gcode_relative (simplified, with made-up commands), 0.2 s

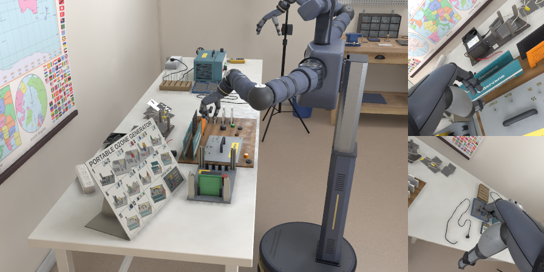R 362 -411 441, 0 0 -100, 100 0 0, 96, tips 15 -12 123, 21 106 124, 4 106 125, -13 107 122, -28 104 102. L 487 264 183, 0 1 -100, -99 -17 0, 14, tips 15 -32 124, 23 -61 126, 6 -61 125, -10 -40 66, -22 -39 60. Base. Camera -45 1949 909, 29 -86 -42, -95 -32 0

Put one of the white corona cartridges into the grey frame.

T2 G91 G1 X5.6 Y-47.7 Z1.0 A0.0 B0.0 C0.0 S16.7
